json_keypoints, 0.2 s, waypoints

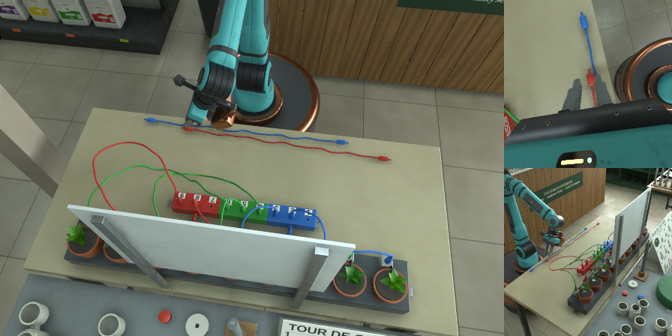R 477 -128 62, -1 -49 -87, -100 3 0, 25. Camera 1138 201 1023, -48 -10 -87, -17 99 -2
{"arm": {"points": [478.6, -69.6, 166.9, 499.3, -128.7, 62.1, 454.6, -127.5, 62.1]}}

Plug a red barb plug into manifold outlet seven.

{"arm": {"points": [478.3, -70.5, 164.2, 498.8, -130.9, 60.1, 454.1, -129.6, 60.1]}}
